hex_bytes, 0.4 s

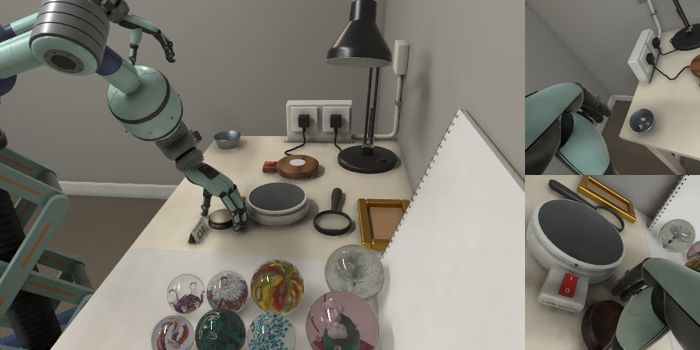R -123 494 780, -1 100 0, 88 0 -48, 90, tips 15 -6 125, 21 98 126, 4 99 126, -13 99 122. L -325 201 1143, 0 100 0, -83 0 -56, 96, tips 15 12 123, 21 -106 124, 4 -106 125, -13 -107 122. Camera 509, -3 45 89, 100 6 0

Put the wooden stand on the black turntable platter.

8008008008008008002C48008188007FF7BA8018017B47FF8007C0800800800800800800800000800800800800800800800800800800800800
